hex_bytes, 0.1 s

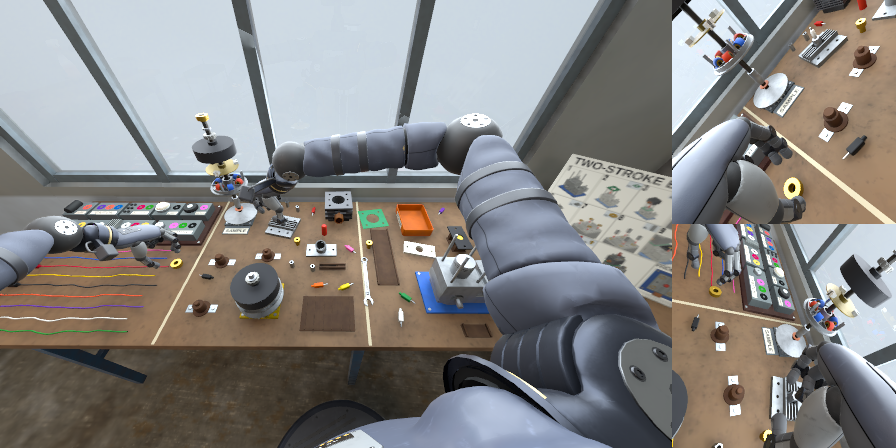R -179 416 442, 0 100 0, -81 0 59, 22, tips 17 21 107, 17 73 108, 6 43 74, -10 40 66, -21 39 60. L -485 513 386, 2 100 2, -42 3 -91, 44, tips 15 -17 125, 23 -76 125, 6 -77 125, -10 -40 66, -21 -39 60. Base. Head -24 45. Camera 1387, 0 71 71, 100 0 0

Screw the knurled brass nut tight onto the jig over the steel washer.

800800800800800800C5080080080080080080080080080080080080080080080078A7C48B580580677C8C2800800800800800800800800800800800800800800800800800800800800
